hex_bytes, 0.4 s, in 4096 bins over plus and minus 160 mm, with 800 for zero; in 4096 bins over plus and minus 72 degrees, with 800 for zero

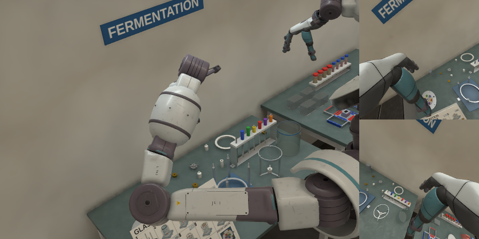R 438 726 1522, 0 100 0, -61 0 79, 119, tips 21 -14 152, 30 130 154, 6 130 155. L -73 761 1196, 0 100 0, 61 0 -79, 119, tips 21 14 152, 30 -130 154, 6 -130 154. Base. Camera 1378, -7 55 83, 99 12 0

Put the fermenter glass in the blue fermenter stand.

6867DF7EF7FF7F97F8000800800800800800800800800800800800800800800800000800800800800800800800800800800800800
